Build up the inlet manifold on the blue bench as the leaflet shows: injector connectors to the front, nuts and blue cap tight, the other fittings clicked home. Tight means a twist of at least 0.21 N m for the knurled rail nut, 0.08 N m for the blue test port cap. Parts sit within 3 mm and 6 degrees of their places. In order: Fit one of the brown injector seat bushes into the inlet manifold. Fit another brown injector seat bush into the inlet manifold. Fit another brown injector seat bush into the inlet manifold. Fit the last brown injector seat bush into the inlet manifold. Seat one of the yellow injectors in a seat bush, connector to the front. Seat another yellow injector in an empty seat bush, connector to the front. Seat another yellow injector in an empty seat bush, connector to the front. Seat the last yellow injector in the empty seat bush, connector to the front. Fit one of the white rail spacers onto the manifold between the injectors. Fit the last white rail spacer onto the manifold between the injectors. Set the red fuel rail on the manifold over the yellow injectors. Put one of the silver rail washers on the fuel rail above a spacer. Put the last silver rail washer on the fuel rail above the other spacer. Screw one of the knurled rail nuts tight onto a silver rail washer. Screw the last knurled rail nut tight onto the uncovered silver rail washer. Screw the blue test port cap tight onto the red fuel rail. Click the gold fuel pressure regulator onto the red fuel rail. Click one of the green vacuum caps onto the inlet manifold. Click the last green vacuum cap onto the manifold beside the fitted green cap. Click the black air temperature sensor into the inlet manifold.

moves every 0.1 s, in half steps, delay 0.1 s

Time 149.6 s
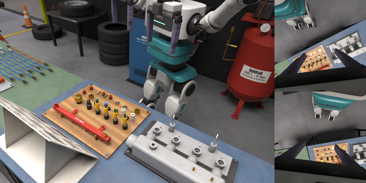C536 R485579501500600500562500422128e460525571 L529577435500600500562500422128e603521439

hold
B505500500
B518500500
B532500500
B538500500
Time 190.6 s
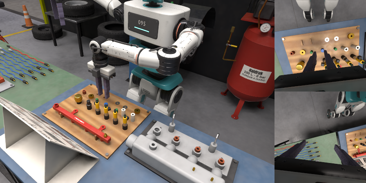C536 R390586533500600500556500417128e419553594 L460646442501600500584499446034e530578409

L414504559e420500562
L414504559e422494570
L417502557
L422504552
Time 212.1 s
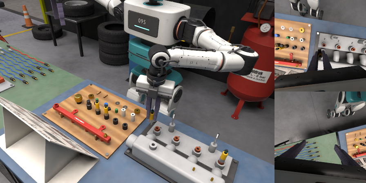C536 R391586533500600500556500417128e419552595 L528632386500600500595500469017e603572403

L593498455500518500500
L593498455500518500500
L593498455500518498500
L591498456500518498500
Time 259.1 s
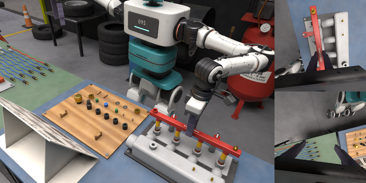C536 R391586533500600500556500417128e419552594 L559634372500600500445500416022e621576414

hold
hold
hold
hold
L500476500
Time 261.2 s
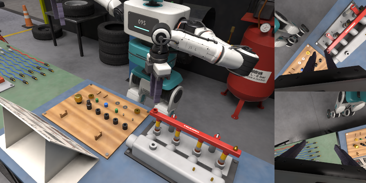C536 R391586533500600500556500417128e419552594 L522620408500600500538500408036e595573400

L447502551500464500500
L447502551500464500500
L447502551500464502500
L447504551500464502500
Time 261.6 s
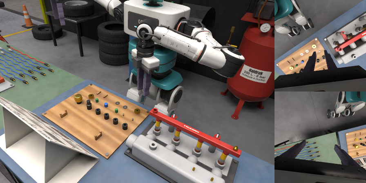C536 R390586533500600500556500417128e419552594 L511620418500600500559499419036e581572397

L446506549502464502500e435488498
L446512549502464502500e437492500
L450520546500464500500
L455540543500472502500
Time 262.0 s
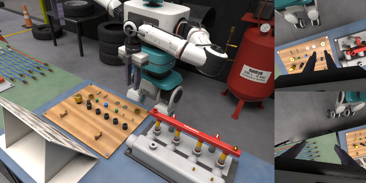C536 R391586533500600500556500417128e419552594 L499623428501600500579499439036e566571397

L464558535500484502500
L476570521500492502500
L488580511
L495584505
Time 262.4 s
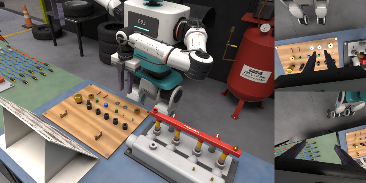C536 R391586533500600500556500417128e419552594 L494638434500600500584500446036e559579398

L498582502
L500568500
L502548500e506516501
L500524498
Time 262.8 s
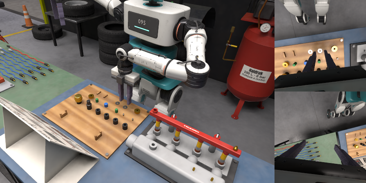C536 R391586533500600500556500417128e419552594 L494654434500600500584500445036e560586399

L500508500
hold
hold
L500512500
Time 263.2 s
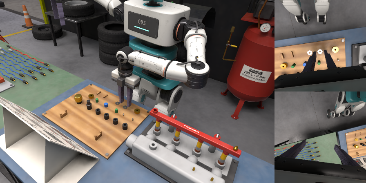C536 R391586533500600500556500417128e419552594 L494654434500600500584500445036e560586399

L498526502
L498530502
L500524500
L500514500
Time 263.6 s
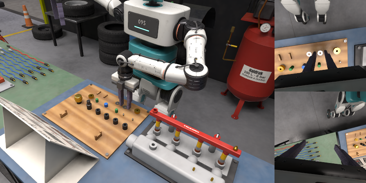C536 R391586533500600500556500417128e419552594 L493660434500600500584500445036e560589399

hold
L500502500500500500464
hold
hold
hold
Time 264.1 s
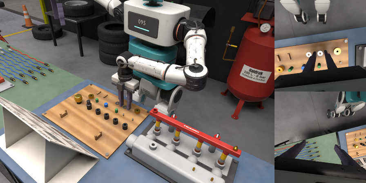C536 R391586533500600500556500417128e419552594 L494660434500600500584500445021e560589399

hold
hold
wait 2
L500478500
L500452500
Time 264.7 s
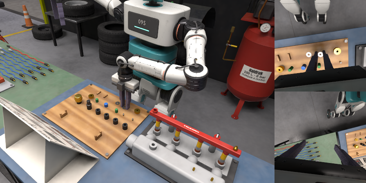C536 R391586533500600500556500417128e419552594 L494659434500600500584500445021e560588399

L500422500
L502404500
L511398492
L525404483e523448493
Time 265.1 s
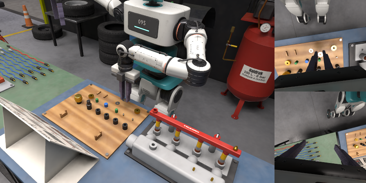C536 R390586533500600500556500417128e419552594 L494639433499600500584500445021e561580398

L548424466e553458492
L570448452e582478494
L583476443e600494501
L588494438e606498510
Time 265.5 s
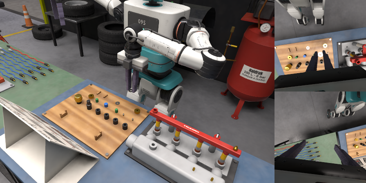C536 R391586533500600500556500417128e419552595 L506627426499600500584501445021e578574397

L588500438e607504516
L588500438500500498500e603504525
L588502440e600500534
L588502438e595498539
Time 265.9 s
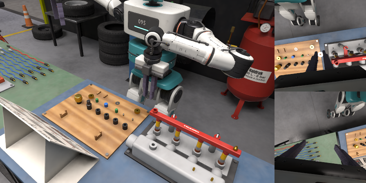C536 R391586533500600500556500417128e419552594 L525627412499600500584501445021e602574403

L588502438
L588502438
L588502438
L588500438
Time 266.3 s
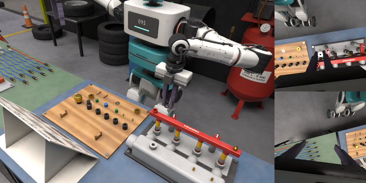C536 R391586533500600500556500417128e419552594 L545627399499600501584501445021e620574413

L588500438
L588502438
L588502438
L588502438
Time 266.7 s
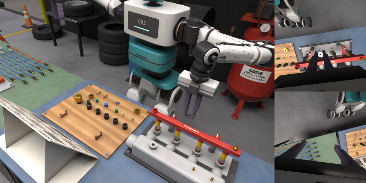C536 R391586533500600500556500417128e419552594 L564628385499600501584501445021e630573423

L586500441
L579502444
L555512459
L532522477
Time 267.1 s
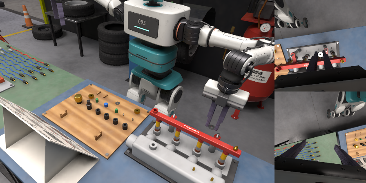C536 R391586533500600500556500417128e419552594 L582628373499600501584501445021e633572427

L515516491
hold
hold
hold
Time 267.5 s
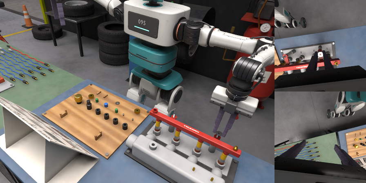C536 R391586533500600500556500417128e419552594 L585631371500600500584500445021e634572428

L500500502
L503500504
L503500506
L503500506
L503500504
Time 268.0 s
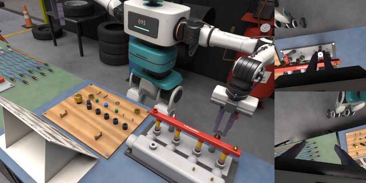C536 R391586533500600500556500417128e419552594 L586631372500600500584500445021e634572428

hold
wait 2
L498502500
hold
L500502500
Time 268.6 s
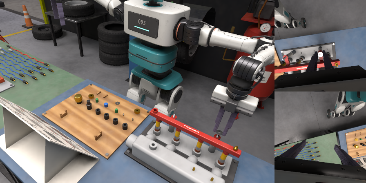C536 R391586533500600500556500417128e419552594 L586631372500600500584500445021e634572429

L500506500
L500510502
L500514500
L500518500e502506500
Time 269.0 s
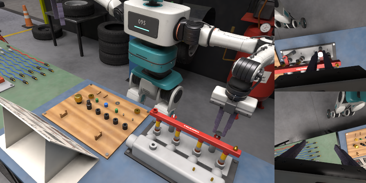C536 R391586533500600500556500417128e419552594 L586633372500600500584500445021e635572429

L500518500e500506498
L500516500e500502500
L500510500
hold
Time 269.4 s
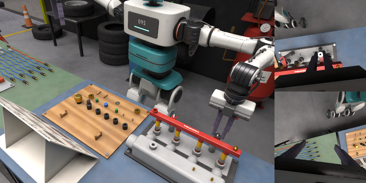C536 R391586533500600500556500417128e419552594 L586636372500600500584500445021e635573429

hold
L500500500500500500514
hold
hold
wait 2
